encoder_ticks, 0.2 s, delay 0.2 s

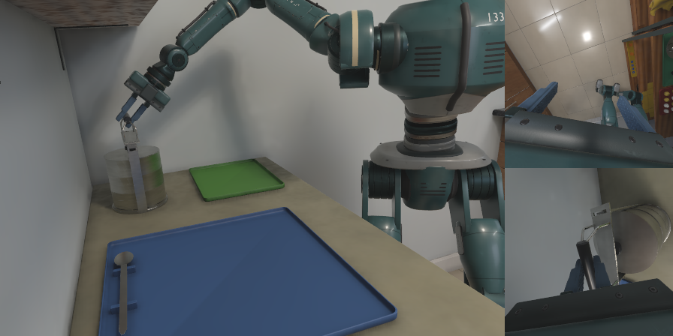R joints 33 136 -86 95 120 -9 104, 147 -796 236, 38 -60 -70, -39 59 -71, 18. L joints 97 78 -83 113 -83 102 -144, 380 373 241, 0 0 -100, 0 -100 0, 110. Torso joints 395. Base. Camera 1015 -265 388, -93 -21 -30, -20 98 -7
2423,3600,1070,3126,3417,1945,3237,18,3157,2939,1099,3337,1104,3210,408,110,395,0,0,2048

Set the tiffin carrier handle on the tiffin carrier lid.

2412,3588,1057,3127,3414,1970,3244,8,3157,2940,1099,3337,1104,3210,407,110,396,0,0,2048
